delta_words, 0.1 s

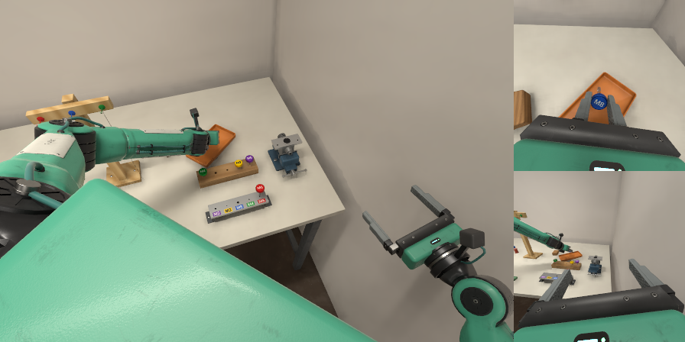R 288 512 281, -37 16 92, 89 -23 40, 110. L -191 784 743, 2 64 77, 100 0 -2, 29. Camera 853, 0 81 58, 100 0 0

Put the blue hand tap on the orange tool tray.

R right 0 tipaway 0 L right 1 down 13 away 5 tipaway 0 close 6
